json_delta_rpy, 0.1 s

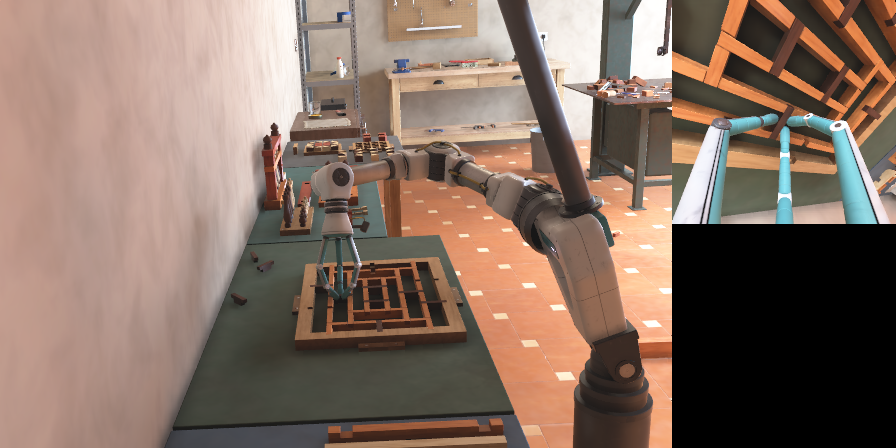R 600 -232 28, 0 37 -93, 1 93 37, 12, tips 0 -17 200, 8 7 199, -8 6 199. Base. Camera 549 1380 710, 3 -96 -29, -100 -1 -6

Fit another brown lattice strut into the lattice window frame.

{"arm": {"position": {"x": 0.4, "y": -0.3, "z": 0.1}, "rotation": {"roll": 0.4, "pitch": -0.2, "yaw": 0.1}, "grip": 0.06}}
